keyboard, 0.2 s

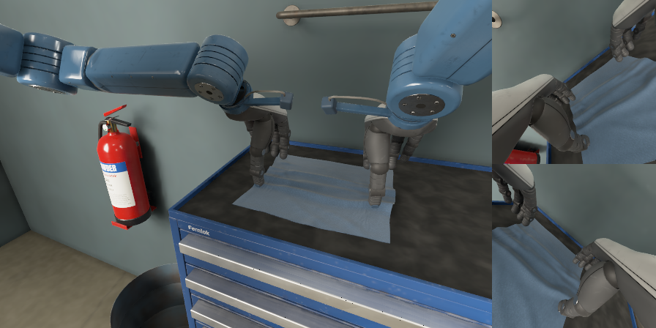R 248 294 528, 5 99 12, 31 -13 94, 106, tips 21 7 176, 29 134 178, 6 134 178, -18 135 173, -39 132 153. L 43 291 610, 5 99 11, -47 12 -88, 102, tips 21 -9 177, 30 -130 178, 6 -134 178, -18 -135 173, -39 -129 154. Camera 1303, -2 43 90, 100 4 0

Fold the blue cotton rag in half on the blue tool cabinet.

R> d1 r1 w1 x18 thumb 0 7 0 index 0 -7 0 middle 0 -7 0 ring 0 -7 0 little 0 -7 2 L> r1 w3 k1 x17 thumb 0 -6 1 index 0 8 0 middle 0 7 0 ring 0 7 0 little 0 7 0
